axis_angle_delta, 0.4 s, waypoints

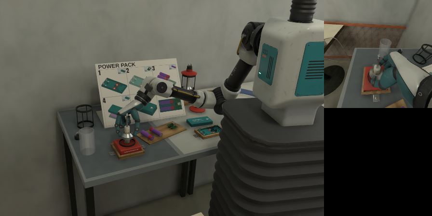R 476 -245 78, 3 51 -86, 100 -10 -2, 28, tips 15 17 124, 15 75 125, 7 45 63, -10 42 56, -22 42 51. Base. Camera 552 778 658, -18 -89 -41, -98 18 4

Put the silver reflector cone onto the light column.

position: 0.0 0.0 -2.4; rotation: -0.48 -0.65 -0.59 0.1; gripper: 1.3; thumb: 0.0 1.2 -0.2; index: 0.1 -1.2 -0.2; middle: 0.0 0.0 0.0; ring: 0.0 0.0 0.0; little: 0.0 0.0 0.0
base: 0.0 0.0 0.0
